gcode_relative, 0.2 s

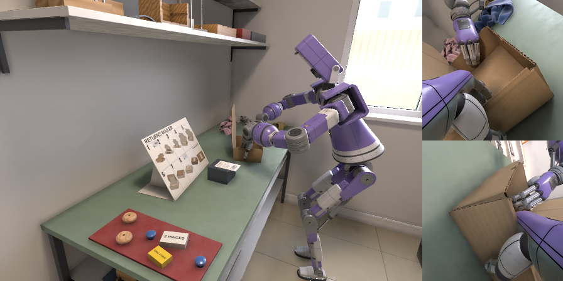R 524 -138 822, 58 4 -81, -6 100 1, 3, tips 13 38 123, 16 56 124, 4 57 124, -12 58 121. L 507 98 837, 17 1 -99, -6 100 0, 47, tips 16 -20 124, 21 -83 125, 4 -81 125, -13 -78 121. Base. Camera 430 1452 1410, 20 -92 -34, -98 -22 2

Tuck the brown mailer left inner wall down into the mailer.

T1 G91 G1 X3.4 Y3.1 Z11.6 A0.5 B0.4 C-0.1 S0.0
T2 G91 G1 X0.4 Y-3.0 Z1.8 A0.0 B0.0 C0.0 S39.5
T2 M100 (thumb) -0.4 -3.2 0.0
T2 M100 (index) 0.0 2.4 0.0
T2 M100 (middle) -0.2 2.9 0.1
T2 M100 (ring) 0.0 3.3 0.0
